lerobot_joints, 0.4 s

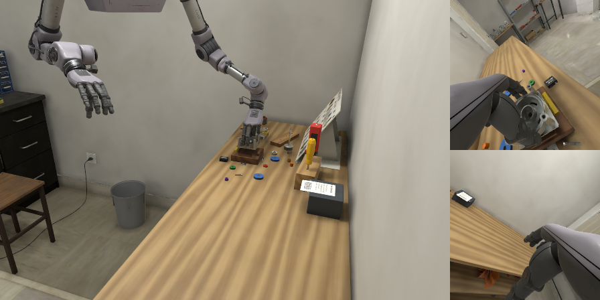R joints -40 8 138 0 -40 0, 323 -291 341, 35 -8 -93, 93 13 34, 96, tips 15 -12 123, 26 105 124, 5 106 125, -16 106 122, -40 102 103. L joints -7 27 76 68 -60 -84, 331 373 86, 0 0 -100, -50 87 0, 77, tips 15 -3 125, 25 -94 126, 5 -95 125, -12 -42 56, -28 -39 51. Torso joints 752. Base. Camera 1273 -666 658, -66 63 -41, 68 73 3
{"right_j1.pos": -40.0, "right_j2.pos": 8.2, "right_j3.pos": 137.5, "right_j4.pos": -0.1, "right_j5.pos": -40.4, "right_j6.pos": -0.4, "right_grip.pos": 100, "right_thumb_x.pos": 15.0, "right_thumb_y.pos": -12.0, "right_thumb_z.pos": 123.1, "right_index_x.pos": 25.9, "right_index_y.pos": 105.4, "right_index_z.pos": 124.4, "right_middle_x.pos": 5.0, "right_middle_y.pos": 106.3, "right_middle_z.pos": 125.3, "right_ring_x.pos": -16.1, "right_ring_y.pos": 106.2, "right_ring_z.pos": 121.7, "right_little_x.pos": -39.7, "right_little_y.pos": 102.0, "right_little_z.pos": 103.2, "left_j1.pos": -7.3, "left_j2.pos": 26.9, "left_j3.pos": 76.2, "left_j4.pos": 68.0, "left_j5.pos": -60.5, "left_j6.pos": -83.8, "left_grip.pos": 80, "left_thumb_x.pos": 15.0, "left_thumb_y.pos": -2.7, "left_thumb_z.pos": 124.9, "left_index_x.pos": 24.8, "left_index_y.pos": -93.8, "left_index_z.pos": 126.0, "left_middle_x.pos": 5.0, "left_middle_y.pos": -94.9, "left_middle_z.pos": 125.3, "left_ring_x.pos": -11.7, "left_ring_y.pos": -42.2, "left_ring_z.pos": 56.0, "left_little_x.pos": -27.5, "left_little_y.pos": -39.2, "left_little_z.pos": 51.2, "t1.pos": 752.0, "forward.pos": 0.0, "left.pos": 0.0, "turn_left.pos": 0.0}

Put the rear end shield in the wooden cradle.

{"right_j1.pos": -40.0, "right_j2.pos": 8.4, "right_j3.pos": 137.5, "right_j4.pos": 0.0, "right_j5.pos": -40.4, "right_j6.pos": -0.3, "right_grip.pos": 100, "right_thumb_x.pos": 15.0, "right_thumb_y.pos": -12.0, "right_thumb_z.pos": 123.1, "right_index_x.pos": 25.9, "right_index_y.pos": 105.4, "right_index_z.pos": 124.4, "right_middle_x.pos": 5.0, "right_middle_y.pos": 106.3, "right_middle_z.pos": 125.3, "right_ring_x.pos": -16.1, "right_ring_y.pos": 106.2, "right_ring_z.pos": 121.8, "right_little_x.pos": -39.7, "right_little_y.pos": 102.0, "right_little_z.pos": 103.2, "left_j1.pos": -5.8, "left_j2.pos": 25.4, "left_j3.pos": 75.9, "left_j4.pos": 66.1, "left_j5.pos": -61.5, "left_j6.pos": -83.4, "left_grip.pos": 65, "left_thumb_x.pos": 16.8, "left_thumb_y.pos": -32.3, "left_thumb_z.pos": 122.8, "left_index_x.pos": 23.9, "left_index_y.pos": -79.9, "left_index_z.pos": 126.9, "left_middle_x.pos": 5.0, "left_middle_y.pos": -77.8, "left_middle_z.pos": 124.3, "left_ring_x.pos": -11.5, "left_ring_y.pos": -41.5, "left_ring_z.pos": 56.4, "left_little_x.pos": -27.2, "left_little_y.pos": -38.9, "left_little_z.pos": 52.0, "t1.pos": 752.0, "forward.pos": 0.0, "left.pos": 0.0, "turn_left.pos": 0.0}
